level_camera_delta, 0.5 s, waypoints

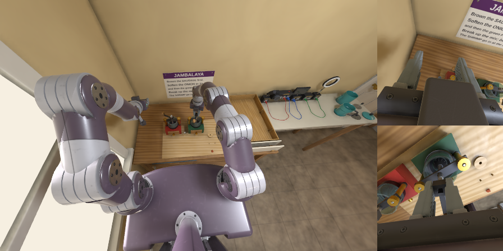R 60 760 572, 0 100 -1, 96 -1 -28, 22. L -273 547 499, -13 57 81, 99 0 15, 60. Base. Camera 1844, 0 85 52, 100 0 0

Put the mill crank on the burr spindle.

R499513500500501500487 L500500500500500500500 B500501500
